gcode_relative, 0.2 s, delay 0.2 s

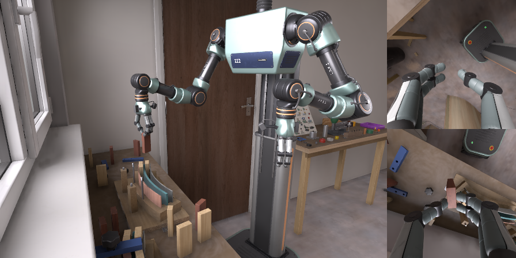R 517 -283 1029, -1 1 -100, -27 96 1, 12, tips 0 -14 144, 12 15 145, -12 15 145. L 305 299 1018, 0 0 -100, -75 -66 1, 23, tips 0 21 145, 12 -19 146, -12 -19 146. Base. Camera 1002 714 1320, -60 -76 -25, -79 62 -1

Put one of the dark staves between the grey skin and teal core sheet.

T1 G91 G1 X18.7 Y43.8 Z-0.7 A-0.2 B0.4 C17.0 S0.0
T2 G91 G1 X0.1 Y0.3 Z-0.1 A0.0 B0.0 C0.0 S24.2
